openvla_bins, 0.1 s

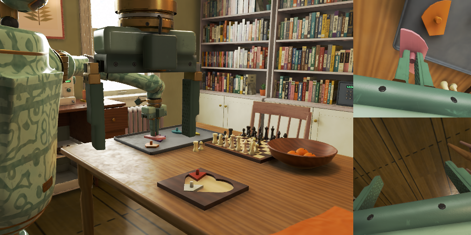R -36 18 373, -1 98 19, 86 -9 50, 110. L -97 68 1334, 0 98 20, 66 -14 74, 10. Base. Camera 420, 1 -98 -20

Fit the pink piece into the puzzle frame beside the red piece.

128 128 128 128 128 128 255 135 131 116 128 143 131 1 128 128 128
